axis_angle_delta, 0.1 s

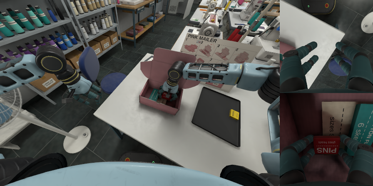R 491 -153 827, 5 -2 -100, 34 94 0, 54, tips 19 -34 131, 19 36 131, -19 36 131, -19 -35 131. L 361 243 951, 0 -18 -98, 0 98 -18, 40, tips 19 28 131, 19 -28 131, -19 -27 131, -19 28 131. Base. Head 3 53. Camera 127 5 1331, 60 3 -80, 6 -100 0

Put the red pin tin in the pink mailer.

right position: 0.0 0.0 -0.1; rotation: 0.29 -0.95 -0.08 0.1; gripper: 3.9; thumb: 0.0 0.4 -0.1; index: 0.0 -0.7 -0.1; middle: 0.0 -0.6 -0.1; ring: 0.0 0.6 -0.1
left position: 0.0 0.0 0.0; gripper: 4.0; thumb: 0.0 0.0 0.0; index: 0.0 0.0 0.0; middle: 0.0 0.0 0.0; ring: 0.0 0.0 0.0
base: 0.0 0.0 0.0
head: 0.1 -0.1
